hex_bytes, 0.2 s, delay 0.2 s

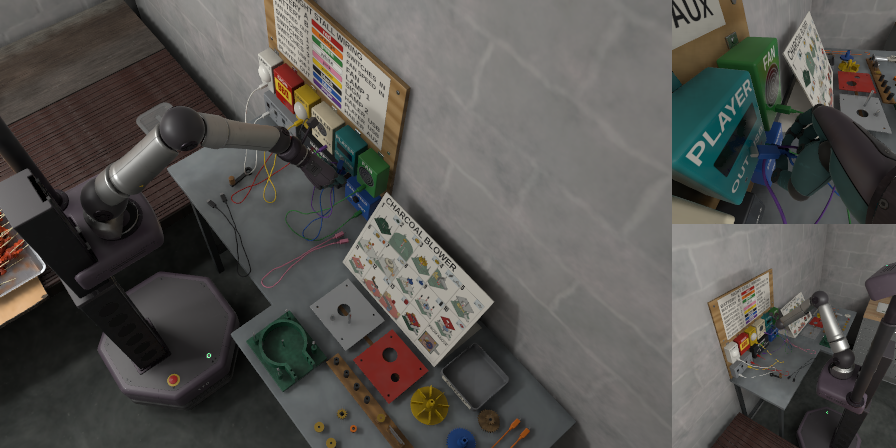R 33 1441 997, 51 79 35, 57 -1 -82, 5, tips 18 32 108, 18 58 110, 6 45 63, -10 43 56, -22 42 51. Base. Camera 1634, 1 87 50, 100 -1 0

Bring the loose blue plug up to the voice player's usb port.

6F07A584C7F87CB7D4FFF800800800800800800800800800800800800800800800800800800
